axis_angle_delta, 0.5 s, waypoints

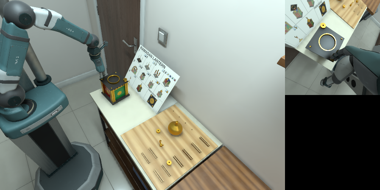R 32 490 205, -56 23 -80, 74 -29 -60, 77, tips 15 0 124, 23 90 126, 7 93 125. Base. Camera 826 -14 943, -43 52 -73, 75 66 3

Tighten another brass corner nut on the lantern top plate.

position: 2.0 1.9 -0.7; rotation: -0.01 0.00 -1.00 52.3; gripper: 9.1; thumb: 0.0 0.0 0.0; index: 0.2 2.1 -0.5; middle: -0.1 0.8 0.1
base: 0.0 0.0 0.0
